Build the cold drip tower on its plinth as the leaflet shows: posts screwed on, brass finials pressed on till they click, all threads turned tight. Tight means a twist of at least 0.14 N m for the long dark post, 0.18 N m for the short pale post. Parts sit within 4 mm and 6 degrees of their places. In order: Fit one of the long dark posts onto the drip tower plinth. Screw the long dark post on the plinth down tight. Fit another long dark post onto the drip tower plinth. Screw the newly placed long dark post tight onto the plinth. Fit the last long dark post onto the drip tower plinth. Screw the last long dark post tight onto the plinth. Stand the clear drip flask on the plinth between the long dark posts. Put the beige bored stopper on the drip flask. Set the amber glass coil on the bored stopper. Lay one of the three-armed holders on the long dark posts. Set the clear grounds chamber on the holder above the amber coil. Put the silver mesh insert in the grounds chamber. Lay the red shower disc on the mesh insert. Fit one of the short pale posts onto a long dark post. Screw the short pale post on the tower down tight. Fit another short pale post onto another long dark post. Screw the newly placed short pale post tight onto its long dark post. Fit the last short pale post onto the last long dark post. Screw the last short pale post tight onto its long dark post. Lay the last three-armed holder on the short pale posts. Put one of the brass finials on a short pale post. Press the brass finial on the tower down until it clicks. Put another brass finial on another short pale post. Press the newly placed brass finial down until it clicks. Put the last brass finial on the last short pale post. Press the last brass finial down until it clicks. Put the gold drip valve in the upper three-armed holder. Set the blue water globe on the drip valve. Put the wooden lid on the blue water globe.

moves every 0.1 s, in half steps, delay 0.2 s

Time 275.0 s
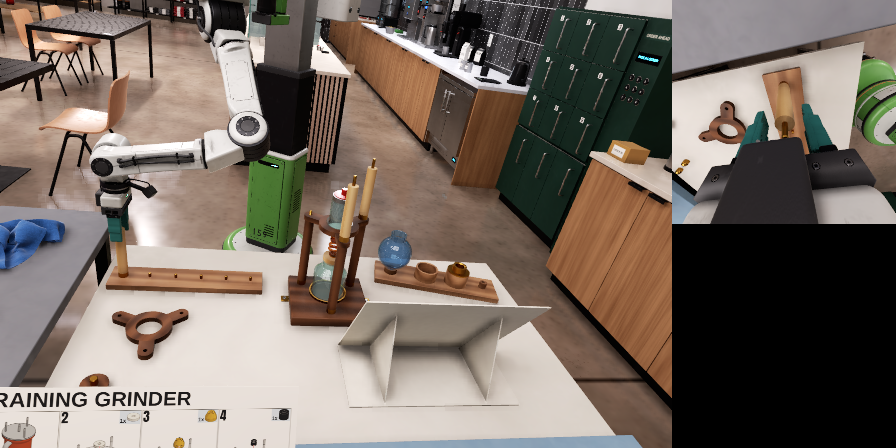C528 R378670511500600500488500599050e458590517

R500510500
hold
hold
R500500500500500500460
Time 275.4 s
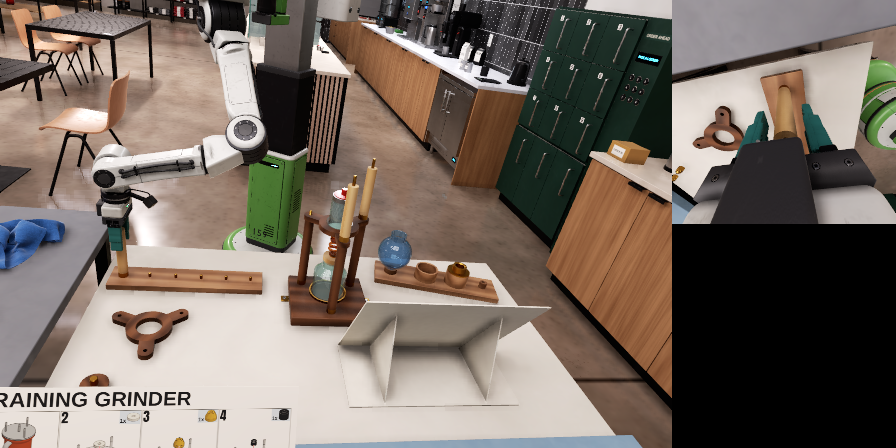C528 R378675511500600500488500599050e457593518

R500500500500500498460
R500498502500500500460
hold
R500500500500500500460
R500500500500500500462
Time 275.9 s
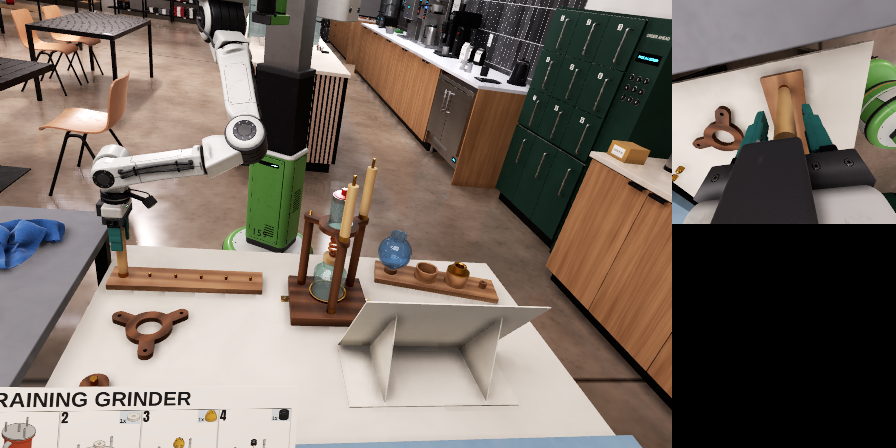C528 R378675511500600500488500599048e457593518

hold
hold
hold
hold
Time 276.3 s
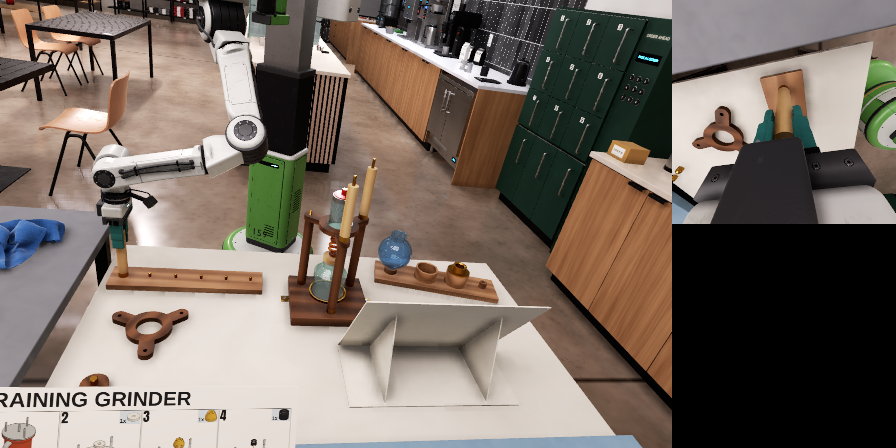C528 R378675511500600500488500599025e457593518

R500484500e500488490
R500464500
R506442501500494500500
R516428503500486498500
R536418504500466500500
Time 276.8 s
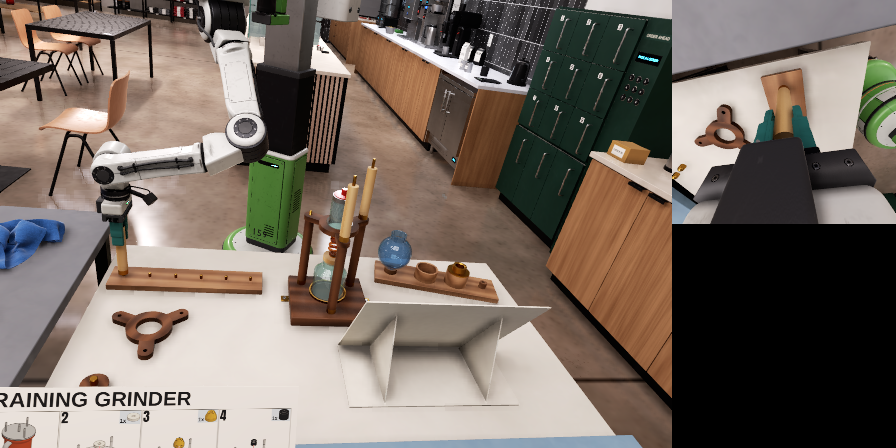C528 R378672511500600500488500599025e458591517

R558416507500444500500
R575420510500430500500
R583426513502422498500
R589432514502416498500
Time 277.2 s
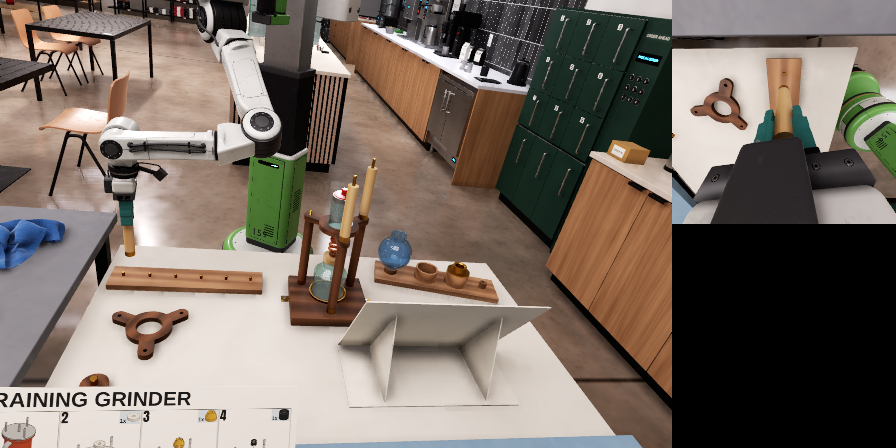C528 R385655512499600500464500593025e468587519

R591436513500412500500
R593440513500410500500e575488577
R595442513502410500500e577460563
R597446514502408498500e578442559
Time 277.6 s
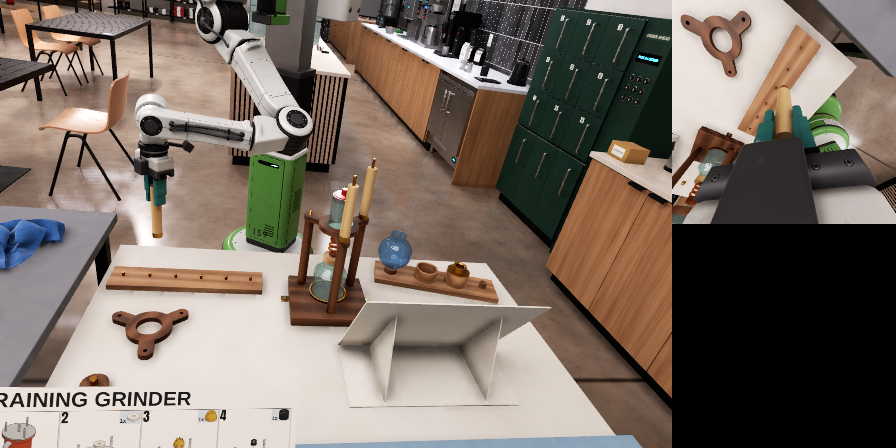C528 R404640515499600500417500556025e485587534

R599446514502406498500e574436567
R599448514500406500500e567444584
R599450514500406500500e557458596
R599452514500406500500e549450597
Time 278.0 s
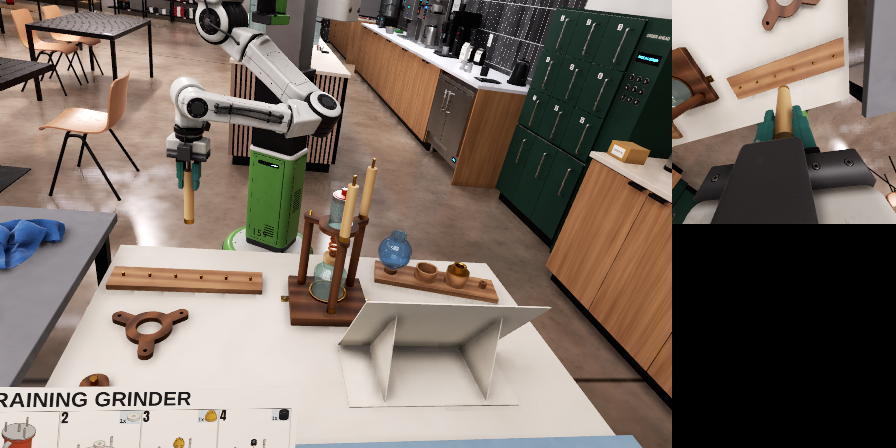C528 R425628517500600500400500490025e501576548

R599454514502406500500e539456599
R599456514500406500500e528466602
R599458514500406500500e525452597
R601460514500406500500e517452594
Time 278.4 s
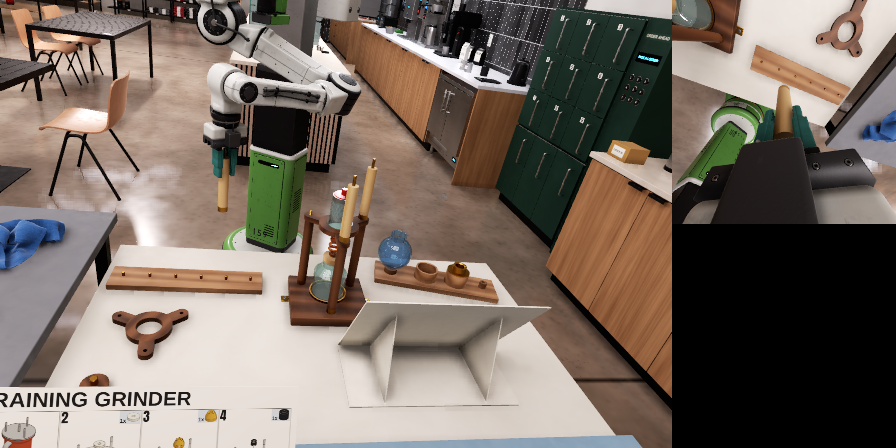C528 R446618520500600500430500428025e512566570

R601462514500406500500
R599466514500406500500
R599470514502406500500e501462569
R593476513502412498500e503452555
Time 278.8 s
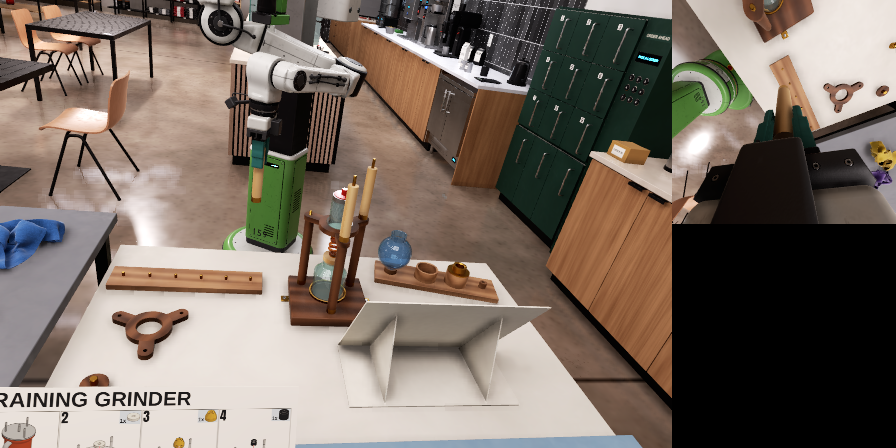C528 R468609523499600499494499400025e516559590

R583482511500420498500e497474546
R567494509498434498500e492498537
R553502509500450500500e493504529
R534510505500468500500
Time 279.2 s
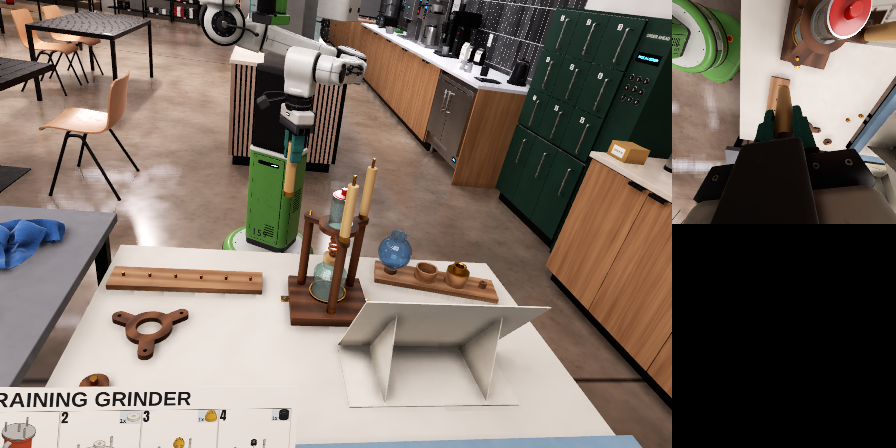C528 R488604526500600500556500417025e515553603

R518514503500484500500
R506510501
hold
hold
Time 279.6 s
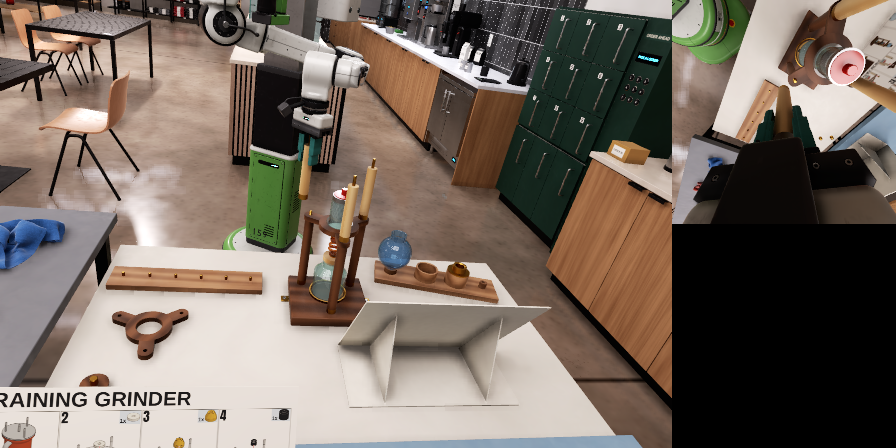C528 R496606527500600500576500435025e514554607

hold
hold
R513504492
R525512484
R527516482
